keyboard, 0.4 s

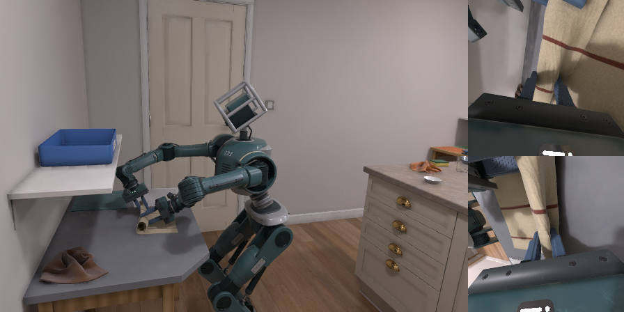R -401 633 1422, 43 90 2, -87 42 -26, 19. L -370 626 1308, -89 41 -17, 40 91 12, 34. Base. Camera 1426, 1 24 97, 100 -4 0

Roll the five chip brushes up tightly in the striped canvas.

R> r1 w1 x3 L> x4
